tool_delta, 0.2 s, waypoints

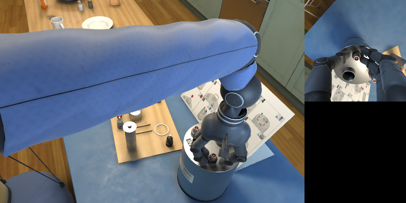R 172 603 349, -1 100 0, -95 -1 33, 28, tips 0 -26 176, 15 25 178, -15 25 179. Base. Camera 845, 0 73 68, 100 0 0

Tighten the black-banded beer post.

R498500499501500449501t500500500i500500500m500500500 B500500500
